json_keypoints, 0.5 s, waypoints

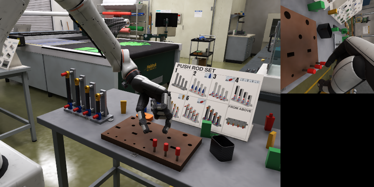R 547 -218 94, -53 -37 -77, 57 -82 0, 25, tips 21 34 176, 21 99 178, 9 61 105, -14 57 94, -30 55 85. Base. Camera -53 -539 462, 79 51 -33, 55 -83 2
{"arm": {"points": [610.7, -173.7, 186.0, 534.3, -199.2, 94.2, 560.4, -236.5, 94.1], "thumb": [21.1, 33.6, 176.1], "index": [21.3, 99.4, 177.8], "middle": [9.2, 61.5, 104.8], "ring": [-14.0, 57.3, 93.7], "little": [-30.5, 55.5, 84.7]}, "base": [0.0, 0.0, 0.000]}

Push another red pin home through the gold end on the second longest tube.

{"arm": {"points": [610.5, -173.6, 138.7, 536.7, -202.9, 46.9, 557.5, -232.7, 46.9], "thumb": [21.3, 39.5, 176.1], "index": [21.6, 89.4, 178.0], "middle": [9.0, 61.2, 104.6], "ring": [-14.0, 57.3, 93.3], "little": [-30.2, 55.5, 84.8]}, "base": [-0.1, -0.2, 0.000]}
